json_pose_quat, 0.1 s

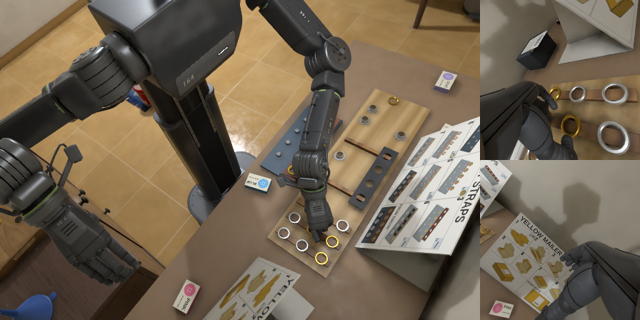R 330 -411 1195, 0 0 -100, 100 0 0, 81, tips 13 -10 103, 18 89 104, 3 90 105, -11 90 102, -24 88 86. L 487 -66 818, 0 0 -100, -77 64 0, 27, tips 13 -12 91, 13 -67 92, 6 -37 62, -8 -34 55, -18 -32 49. Base. Camera 653 -321 1690, -46 28 -84, 72 67 -17
{"right": {"position": [0.330, -0.411, 1.195], "rotation": [0.001, -0.707, -0.707, 0.000], "gripper": 0.081, "thumb": [0.013, -0.010, 0.103], "index": [0.018, 0.089, 0.104], "middle": [0.003, 0.090, 0.105], "ring": [-0.011, 0.090, 0.102], "little": [-0.024, 0.088, 0.086]}, "left": {"position": [0.487, -0.066, 0.818], "rotation": [0.001, -0.423, 0.906, -0.001], "gripper": 0.027, "thumb": [0.013, -0.012, 0.091], "index": [0.013, -0.067, 0.092], "middle": [0.006, -0.037, 0.062], "ring": [-0.008, -0.034, 0.055], "little": [-0.018, -0.032, 0.049]}, "base": [0.000, 0.000, 0.000]}

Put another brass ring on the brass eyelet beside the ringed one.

{"left": {"position": [0.487, -0.068, 0.809], "thumb": [0.013, -0.011, 0.091], "little": [-0.018, -0.032, 0.050]}}
